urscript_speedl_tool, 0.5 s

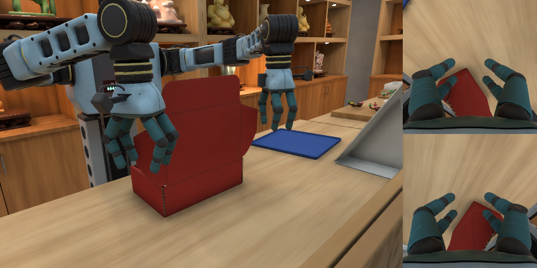R -107 169 434, 0 100 0, -93 0 37, 50, tips 18 -33 131, 19 33 131, -19 33 131, -19 -33 131. L 185 170 667, 0 100 0, 15 0 -99, 50, tips 18 33 131, 19 -33 131, -19 -33 131, -19 33 131. Base. Camera 342, -1 28 96, 100 4 0

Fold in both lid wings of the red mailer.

speedl(in_tool([-0.031, 0.028, 0.001, 0.00, 0.00, 0.00]), a=5) # right
rq_move(141) # right
set_thumb([0.000, 0.000, 0.000]) # right
set_index([0.000, 0.000, 0.000]) # right
set_middle([0.000, 0.000, 0.000]) # right
set_ring([0.000, 0.000, 0.000]) # right
speedl(in_tool([-0.036, -0.023, -0.001, 0.00, 0.00, 0.00]), a=5) # left
rq_move(140) # left
set_thumb([0.000, 0.000, 0.000]) # left
set_index([0.000, 0.000, 0.000]) # left
set_middle([0.000, 0.000, 0.000]) # left
set_ring([0.000, 0.000, 0.000]) # left
set_base([0.000, 0.000, 0.000])
